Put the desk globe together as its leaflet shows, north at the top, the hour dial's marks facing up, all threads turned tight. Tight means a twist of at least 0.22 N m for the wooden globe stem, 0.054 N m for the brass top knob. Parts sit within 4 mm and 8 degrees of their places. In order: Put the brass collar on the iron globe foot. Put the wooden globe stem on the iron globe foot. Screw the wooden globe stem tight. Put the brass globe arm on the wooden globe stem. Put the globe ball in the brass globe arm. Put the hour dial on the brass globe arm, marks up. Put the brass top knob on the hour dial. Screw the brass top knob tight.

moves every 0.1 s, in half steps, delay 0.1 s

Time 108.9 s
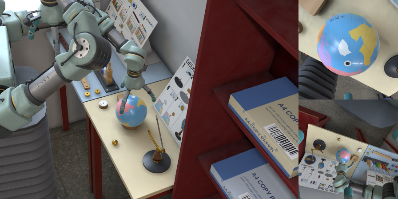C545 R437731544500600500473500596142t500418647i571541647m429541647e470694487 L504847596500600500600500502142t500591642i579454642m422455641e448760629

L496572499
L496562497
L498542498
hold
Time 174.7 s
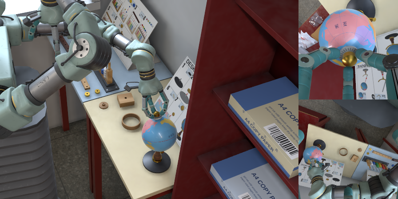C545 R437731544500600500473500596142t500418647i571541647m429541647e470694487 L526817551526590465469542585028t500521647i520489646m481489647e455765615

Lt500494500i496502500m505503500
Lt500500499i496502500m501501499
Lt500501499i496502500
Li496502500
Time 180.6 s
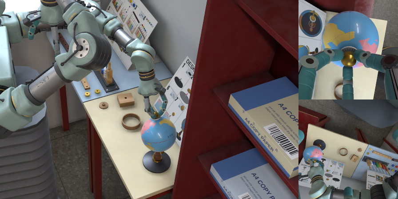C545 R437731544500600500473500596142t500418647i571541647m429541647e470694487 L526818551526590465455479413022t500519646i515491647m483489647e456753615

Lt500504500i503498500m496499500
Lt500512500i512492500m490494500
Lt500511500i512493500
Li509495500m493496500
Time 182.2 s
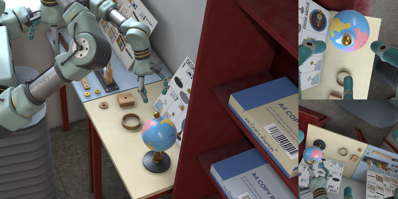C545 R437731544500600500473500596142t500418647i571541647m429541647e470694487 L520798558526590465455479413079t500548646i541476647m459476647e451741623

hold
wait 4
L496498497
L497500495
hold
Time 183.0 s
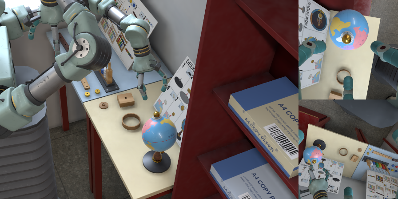C545 R437731544500600500473500596142t500418647i571541647m429541647e470694487 L520796559526590465455479413079t500548646i541476647m459476647e450739624

L498500498
hold
hold
hold
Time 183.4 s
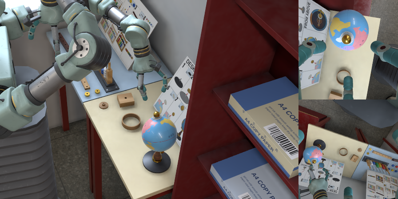C545 R437731544500600500473500596142t500418647i571541647m429541647e470694487 L520797559526590465455479413079t500548646i541476647m459476647e450739624

hold
hold
hold
hold
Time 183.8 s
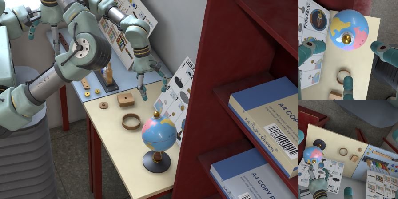C545 R437731544500600500473500596142t500418647i571541647m429541647e470694487 L520797559526590465455479413079t500548646i541476647m459476647e450739624

hold
hold
hold
hold
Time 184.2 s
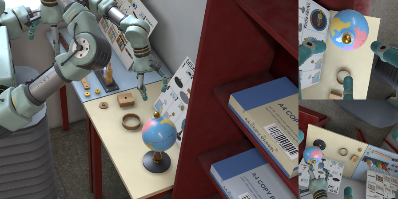C545 R437731544500600500473500596142t500418647i571541647m429541647e470694487 L520797559526590465455479413079t500548646i541476647m459476647e450739624

done
